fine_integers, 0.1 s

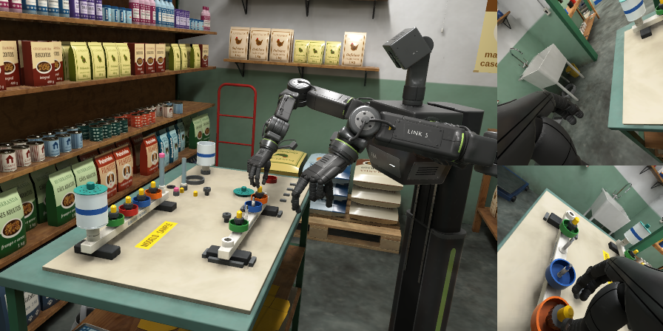R 505 -121 137, 2 0 -100, 77 64 2, 30, tips 12 18 104, 20 61 105, 5 61 105, -8 34 55, -18 33 50. L 528 409 265, 0 0 -100, -98 -21 0, 69, tips 13 2 105, 20 -80 105, 5 -80 105, -8 -33 55, -18 -33 50. Base. Camera 874 1226 598, -23 -93 -28, -97 22 5
50455,-12066,13691,13228,28323,154,3047,1239,1758,10436,2029,6066,10517,518,6063,10490,-812,3357,5548,-1789,3288,5021,52830,40886,26546,24397,-19789,71,6922,1306,184,10453,2010,-8012,10524,511,-7984,10527,-803,-3343,5548,-1772,-3257,4991,0,0,0

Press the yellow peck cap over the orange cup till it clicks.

50236,-12261,12427,13236,28347,118,3096,1280,1727,10475,2026,6072,10515,513,5998,10484,-815,3362,5493,-1793,3292,4965,52866,40906,26480,24400,-19789,67,6901,1313,106,10455,2003,-7965,10515,506,-7983,10526,-809,-3408,5478,-1754,-3259,4999,8,-10,2
